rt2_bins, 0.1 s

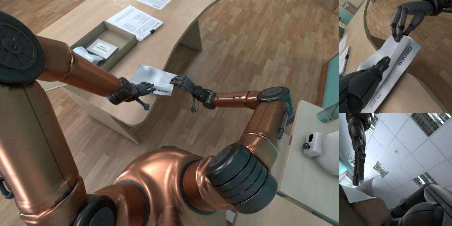R 503 -156 763, 61 74 -28, 18 21 96, 0, tips 12 31 106, 17 43 106, 3 41 106, -10 39 102. L 426 -1 787, -5 4 -100, -81 58 7, 24, tips 47 -87 62, 22 -121 81, 4 -125 89, -15 -122 82. Camera 40 -17 1401, 43 -12 -90, -26 -97 0

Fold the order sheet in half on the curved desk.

0 128 128 128 128 128 128 255 128 128 128 128 128 128 128 128 128 128 128 128 141 120 130 127 125 132 176 128 128 128 128 128 128 128 128 128 128 128 128
